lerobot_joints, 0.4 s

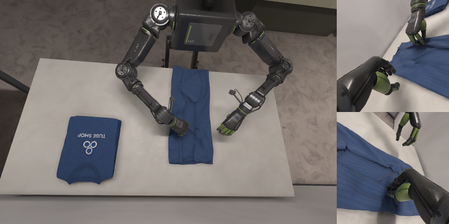R joints 61 34 -65 84 86 -60 -34, 532 -79 841, 2 5 -100, 30 95 5, 0, tips 16 37 126, 23 51 126, 4 52 127, -13 47 122, -28 49 109. L joints 63 52 -67 105 65 -47 12, 537 145 905, 16 -13 -98, -75 63 -21, 30, tips 15 -24 125, 21 -69 125, 4 -70 125, -12 -70 122, -27 -72 109. Torso joints 385. Base. Camera 728 -237 1740, -31 9 -95, 0 100 10
{"right_j1.pos": 61.0, "right_j2.pos": 33.9, "right_j3.pos": -65.1, "right_j4.pos": 83.6, "right_j5.pos": 86.2, "right_j6.pos": -59.7, "right_j7.pos": -34.1, "right_grip.pos": 0, "right_thumb_x.pos": 15.8, "right_thumb_y.pos": 36.5, "right_thumb_z.pos": 125.7, "right_index_x.pos": 23.4, "right_index_y.pos": 50.5, "right_index_z.pos": 125.8, "right_middle_x.pos": 3.9, "right_middle_y.pos": 52.0, "right_middle_z.pos": 126.7, "right_ring_x.pos": -12.6, "right_ring_y.pos": 47.0, "right_ring_z.pos": 122.0, "right_little_x.pos": -27.6, "right_little_y.pos": 48.6, "right_little_z.pos": 109.5, "left_j1.pos": 62.6, "left_j2.pos": 51.8, "left_j3.pos": -66.6, "left_j4.pos": 105.4, "left_j5.pos": 64.7, "left_j6.pos": -47.3, "left_j7.pos": 12.3, "left_grip.pos": 31, "left_thumb_x.pos": 15.2, "left_thumb_y.pos": -24.5, "left_thumb_z.pos": 124.6, "left_index_x.pos": 20.9, "left_index_y.pos": -69.3, "left_index_z.pos": 125.5, "left_middle_x.pos": 3.8, "left_middle_y.pos": -69.5, "left_middle_z.pos": 124.9, "left_ring_x.pos": -12.5, "left_ring_y.pos": -70.0, "left_ring_z.pos": 121.5, "left_little_x.pos": -27.4, "left_little_y.pos": -72.1, "left_little_z.pos": 108.8, "t1.pos": 384.8, "forward.pos": 0.0, "left.pos": 0.0, "turn_left.pos": 0.0}

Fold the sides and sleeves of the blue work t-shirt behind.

{"right_j1.pos": 61.1, "right_j2.pos": 33.9, "right_j3.pos": -64.8, "right_j4.pos": 83.8, "right_j5.pos": 86.4, "right_j6.pos": -59.8, "right_j7.pos": -33.8, "right_grip.pos": 0, "right_thumb_x.pos": 16.9, "right_thumb_y.pos": 60.0, "right_thumb_z.pos": 116.8, "right_index_x.pos": 20.3, "right_index_y.pos": 38.5, "right_index_z.pos": 121.0, "right_middle_x.pos": 4.6, "right_middle_y.pos": 44.0, "right_middle_z.pos": 122.8, "right_ring_x.pos": -12.6, "right_ring_y.pos": 47.6, "right_ring_z.pos": 122.0, "right_little_x.pos": -27.9, "right_little_y.pos": 49.4, "right_little_z.pos": 109.4, "left_j1.pos": 62.5, "left_j2.pos": 51.8, "left_j3.pos": -66.6, "left_j4.pos": 105.4, "left_j5.pos": 64.6, "left_j6.pos": -47.3, "left_j7.pos": 12.3, "left_grip.pos": 31, "left_thumb_x.pos": 15.2, "left_thumb_y.pos": -24.5, "left_thumb_z.pos": 125.0, "left_index_x.pos": 21.3, "left_index_y.pos": -68.6, "left_index_z.pos": 125.7, "left_middle_x.pos": 3.7, "left_middle_y.pos": -69.6, "left_middle_z.pos": 124.9, "left_ring_x.pos": -12.5, "left_ring_y.pos": -70.1, "left_ring_z.pos": 121.5, "left_little_x.pos": -27.4, "left_little_y.pos": -72.1, "left_little_z.pos": 108.8, "t1.pos": 384.8, "forward.pos": 0.0, "left.pos": 0.0, "turn_left.pos": 0.0}
